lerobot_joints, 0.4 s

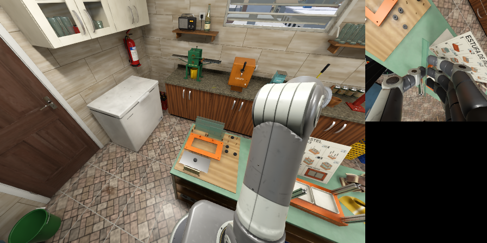R joints -22 31 -53 95 6 70 -6, 608 -197 376, 9 -11 -99, 63 -76 14, 0, tips 0 -12 175, 30 10 178, 0 9 178, -30 9 178. Torso joints 923. Base. Camera 16 185 934, 66 24 -72, 34 -94 0
{"j1.pos": -21.5, "j2.pos": 31.0, "j3.pos": -53.3, "j4.pos": 95.2, "j5.pos": 5.7, "j6.pos": 69.9, "j7.pos": -6.5, "grip.pos": 0, "thumb_x.pos": 0.0, "thumb_y.pos": -11.5, "thumb_z.pos": 175.4, "index_x.pos": 30.3, "index_y.pos": 9.5, "index_z.pos": 177.5, "middle_x.pos": 0.0, "middle_y.pos": 9.3, "middle_z.pos": 178.0, "ring_x.pos": -30.3, "ring_y.pos": 9.5, "ring_z.pos": 177.8, "t1.pos": 923.1, "forward.pos": 0.0, "left.pos": 0.0, "turn_left.pos": 0.0}

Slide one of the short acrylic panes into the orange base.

{"j1.pos": -11.8, "j2.pos": 33.9, "j3.pos": -55.9, "j4.pos": 91.2, "j5.pos": 6.9, "j6.pos": 74.1, "j7.pos": -9.3, "grip.pos": 0, "thumb_x.pos": 0.0, "thumb_y.pos": 13.9, "thumb_z.pos": 161.3, "index_x.pos": 30.3, "index_y.pos": -3.4, "index_z.pos": 171.5, "middle_x.pos": 0.0, "middle_y.pos": -5.9, "middle_z.pos": 171.3, "ring_x.pos": -30.3, "ring_y.pos": -3.9, "ring_z.pos": 171.7, "t1.pos": 923.1, "forward.pos": 0.0, "left.pos": 0.0, "turn_left.pos": 0.0}
